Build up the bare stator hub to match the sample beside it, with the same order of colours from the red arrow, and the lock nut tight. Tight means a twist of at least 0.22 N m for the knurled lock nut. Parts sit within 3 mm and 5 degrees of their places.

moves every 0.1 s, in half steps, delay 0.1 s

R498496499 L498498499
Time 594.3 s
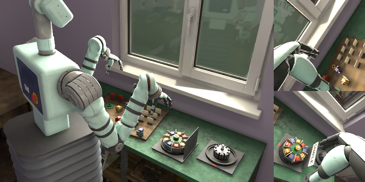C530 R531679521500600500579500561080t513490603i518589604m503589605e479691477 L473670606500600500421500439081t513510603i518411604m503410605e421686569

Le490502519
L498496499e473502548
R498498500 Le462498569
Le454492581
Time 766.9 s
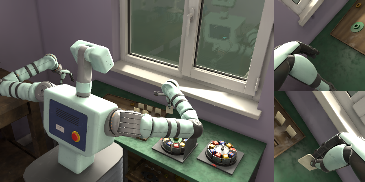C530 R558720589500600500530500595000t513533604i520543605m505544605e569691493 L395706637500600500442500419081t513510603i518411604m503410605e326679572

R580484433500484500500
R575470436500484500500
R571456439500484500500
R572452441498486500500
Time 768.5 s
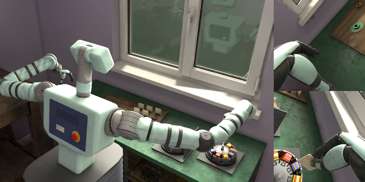C530 R624719535499600501482499598000t513533604i520543605m505544605e571684474 L395705636500600500442500419081t513510603i518411604m503410605e326679572

R533530473498492499500t502515494i498493497
R515534486
R501534496
R498520499
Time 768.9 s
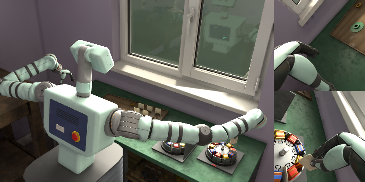C530 R630727530499600501477499597000t513533604i520543606m505544605e571685481 L395705637500600500442500419081t513510603i518411604m503410605e326679572

R498504499498500499500
hold
hold
hold
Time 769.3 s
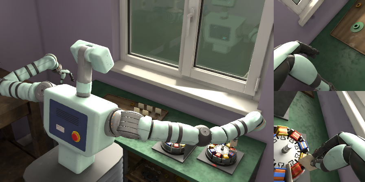C530 R630729530500600500477500597000t513533604i519543606m505544605e571686481 L395705636500600500442500419081t513510603i518411604m503410605e326679572

R496498501
R494498501
hold
hold
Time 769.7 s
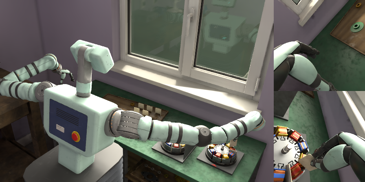C530 R629729531500600500477500597000t513533604i519543606m505544605e571686480 L395705636500600500442500419081t513510603i518411604m503410605e326679572

R498496499502500500500
R495498497508502500500
R493502498515504500500
R493504498512504499500
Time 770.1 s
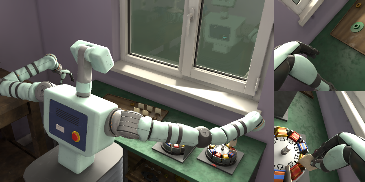C530 R629729531500600504478496598000t513533604i519543606m505544605e571688477 L395705637500600500442500419081t513510603i518411604m503410605e326679572

R497504497
R497504497
R498504500
R498504500
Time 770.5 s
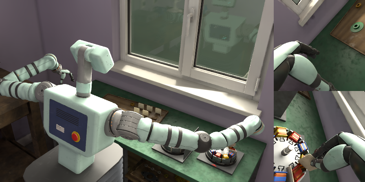C530 R629731531501600507480493598000t513533604i519543606m505544605e570689475 L395705636500600500442500419081t513510603i518411604m503410605e326679572

R498504499
R497504497
R498504499
R498502499
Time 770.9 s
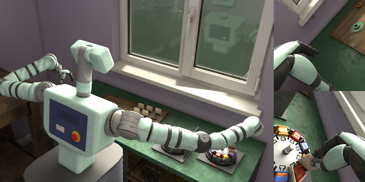C530 R629733531501600507480493598000t513533604i519543606m505544605e570690476 L395705636500600500442500419081t513510603i518411604m503410605e326679572

R498502499
R500502498
R500504498
R498504499
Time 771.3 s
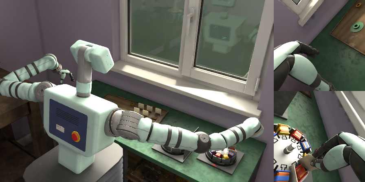C530 R629734531500600507480493598000t513533604i519543606m505544605e570691476 L395705636500600500442500419081t513510603i518411604m503410605e326679572

R498506499
R498506499
R498506499
R498506499
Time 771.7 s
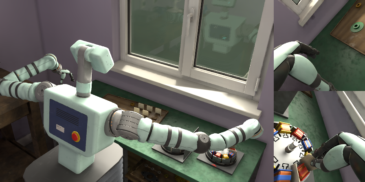C530 R629736531500600507480493598000t513533604i519543606m505544605e570691476 L395705636500600500442500419081t513510603i518411604m503410605e326679572

R498506499
R498506499
R498506499
R498506499
